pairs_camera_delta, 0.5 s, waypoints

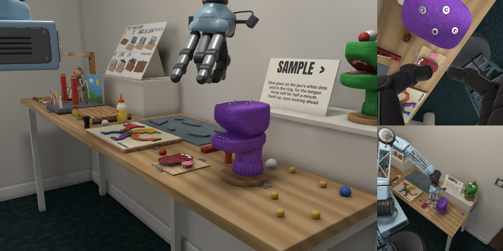R 55 -106 821, -4 99 17, -46 13 -88, 23, tips 0 -25 158, 30 122 159, 0 22 160, -30 122 159. Camera 313, -1 -97 -22

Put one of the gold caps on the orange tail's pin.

position x=+104 y=-8 z=-122 rotation rx=+0.4 ry=+23.1 rz=+4.4 thumb thumb_x=+0 thumb_y=+0 thumb_z=+0 index index_x=+0 index_y=+3 index_z=-3 middle middle_x=+0 middle_y=+0 middle_z=+0 ring ring_x=+0 ring_y=+3 ring_z=-3
